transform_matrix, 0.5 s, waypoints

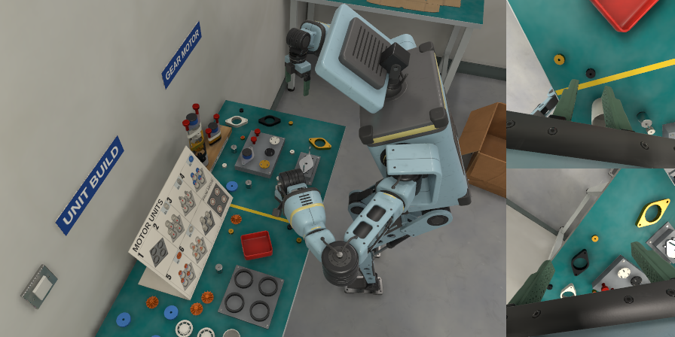R 410 -300 180, -2 13 -99, -64 76 11, 110. L 391 263 84, 0 0 -100, 75 -67 0, 34. Base. Camera 364 1060 1395, 11 -60 -79, -99 -13 -4
right matrix: -0.764 -0.645 -0.022 0.410 -0.642 0.756 0.131 -0.300 -0.067 0.114 -0.991 0.180; gripper: 0.110
left matrix: 0.666 0.746 0.002 0.391 0.746 -0.666 0.004 0.263 0.004 -0.001 -1.000 0.084; gripper: 0.034
base: 0.000 0.000 0.000

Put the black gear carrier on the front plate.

right matrix: -0.671 -0.741 0.011 0.418 -0.741 0.671 0.001 -0.281 -0.009 -0.007 -1.000 0.194
left matrix: 0.666 0.746 0.001 0.391 0.746 -0.666 0.004 0.263 0.003 -0.002 -1.000 0.083
